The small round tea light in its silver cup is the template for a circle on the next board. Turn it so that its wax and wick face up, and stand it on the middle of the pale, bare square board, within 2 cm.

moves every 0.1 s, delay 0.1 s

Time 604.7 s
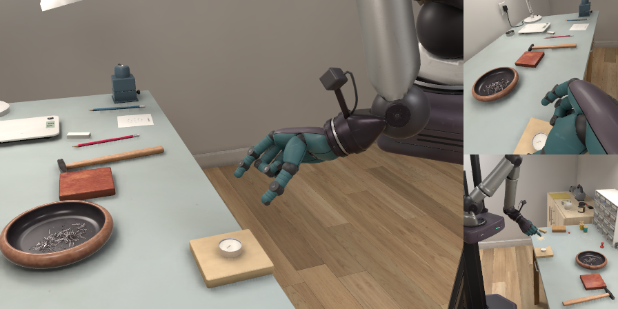C524 R504582407433567469458500591053t515500625i515593625m506544574r490540566l479539559e535467420

done
